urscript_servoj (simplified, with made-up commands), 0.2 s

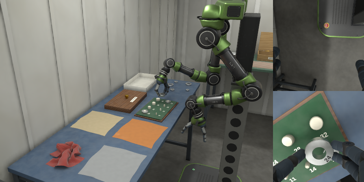R joints -22 -4 119 23 -84 145, 423 -44 948, -2 -3 -100, -50 -87 4, 41, tips 0 -30 145, 12 29 146, -12 29 146. L joints 0 -49 123 0 -103 -6, 116 212 804, 19 -6 -98, -98 7 -20, 126, tips 0 75 145, 12 -74 147, -12 -74 147. Torso joints 698. Base. Camera -122 1648 1690, 38 -85 -38, -91 -40 -1
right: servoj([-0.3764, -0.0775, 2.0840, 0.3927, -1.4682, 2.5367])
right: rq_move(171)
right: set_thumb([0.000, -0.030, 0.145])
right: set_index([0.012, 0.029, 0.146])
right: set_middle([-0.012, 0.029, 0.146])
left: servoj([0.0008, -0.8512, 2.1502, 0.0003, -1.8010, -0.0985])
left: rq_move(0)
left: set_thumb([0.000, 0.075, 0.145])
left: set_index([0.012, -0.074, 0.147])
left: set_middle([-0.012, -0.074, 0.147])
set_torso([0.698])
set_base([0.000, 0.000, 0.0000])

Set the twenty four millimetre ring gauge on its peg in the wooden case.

right: servoj([-0.4788, 0.0208, 1.9785, 0.3717, -1.4397, 2.5656])
right: rq_move(201)
right: set_thumb([0.000, -0.018, 0.142])
right: set_index([0.012, 0.019, 0.144])
right: set_middle([-0.012, 0.019, 0.144])
left: servoj([0.0023, -0.8514, 2.1499, 0.0001, -1.8004, -0.1002])
